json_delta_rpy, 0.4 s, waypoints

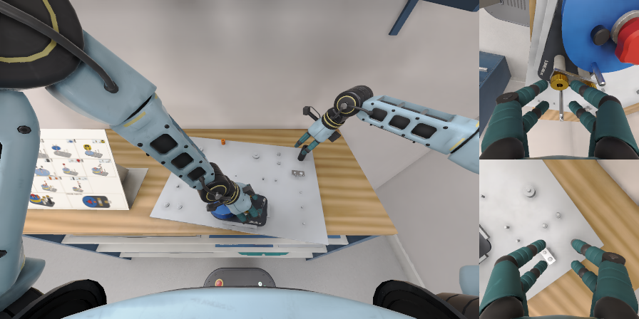R 551 -250 143, 20 21 -96, 70 -71 -1, 37, tips 19 -27 131, 19 27 131, -19 27 131, -19 -27 131. L 332 -41 88, 11 -46 -88, 97 23 0, 31, tips 19 24 131, 19 -24 131, -19 -24 131, -19 24 131. Base. Head 0 52. Camera 129 -2 586, 62 0 -78, 0 -100 0

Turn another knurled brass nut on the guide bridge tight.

{"right": {"position": {"x": 0.3, "y": 0.6, "z": -0.1}, "rotation": {"roll": -0.1, "pitch": 0.0, "yaw": 0.0}, "thumb": {"thumb_x": 0.0, "thumb_y": -0.1, "thumb_z": 0.0}, "index": {"index_x": 0.0, "index_y": 0.2, "index_z": 0.0}, "middle": {"middle_x": 0.0, "middle_y": 0.7, "middle_z": 0.8}, "ring": {"ring_x": 0.0, "ring_y": 0.2, "ring_z": 0.0}}, "left": {"position": {"x": -0.8, "y": 1.1, "z": -2.5}, "rotation": {"roll": 0.0, "pitch": 0.1, "yaw": 0.0}, "index": {"index_x": 0.0, "index_y": -0.6, "index_z": 0.0}}}
